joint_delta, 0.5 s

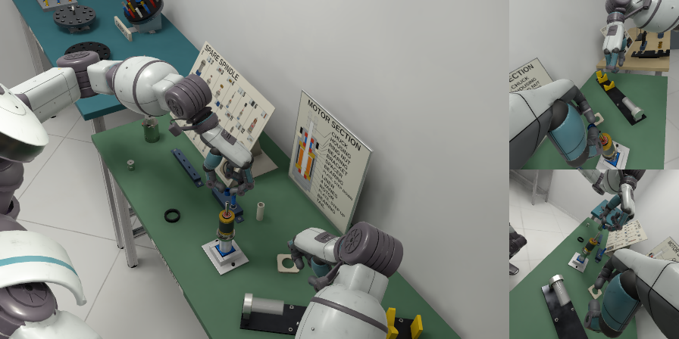R joints 75 55 -27 107 101 -93 -46, 639 -287 218, 0 1 -100, 4 100 1, 12, tips 24 35 133, 26 81 135, 9 55 93. L joints 100 44 -63 125 76 -69 37, 596 -15 250, -17 -19 -97, -72 69 -1, 2, tips 25 -40 133, 27 -72 136, 9 -55 79. Torso joints 390. Base. Camera 162 -707 1143, 42 57 -70, 84 -54 7

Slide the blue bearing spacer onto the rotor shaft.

R499500501500501501499501t500499499i500500500m500500500 L488493493499479510502498t500494498i501505498m500500500 B500500500
